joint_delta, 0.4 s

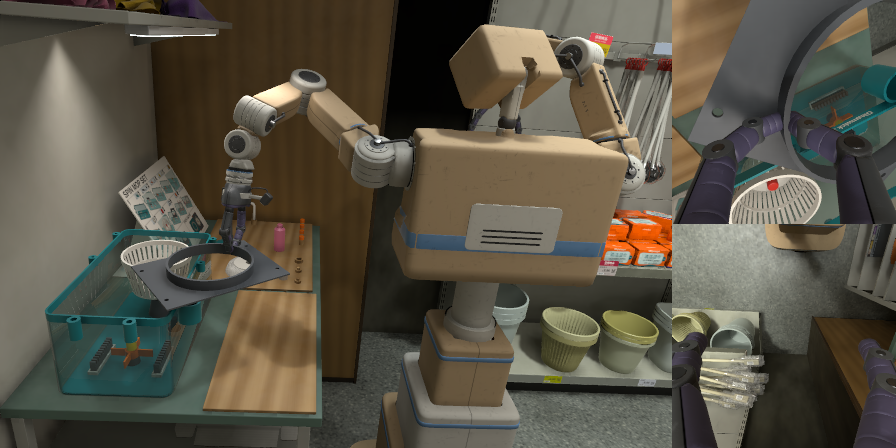R joints 155 -12 -144 65 -69 83 59, 390 -119 474, 0 0 -100, 0 100 0, 126, tips 0 -74 146, 0 74 147. L joints 118 28 78 127 60 18 86, 13 595 236, -24 8 -97, -91 33 25, 0, tips 0 7 145, 0 -6 145. Torso joints 522. Base. Camera -1015 432 711, 93 -7 -37, -4 -100 7

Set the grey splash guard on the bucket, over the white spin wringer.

L491487514475508476410500t500468476i500543464 B500500500
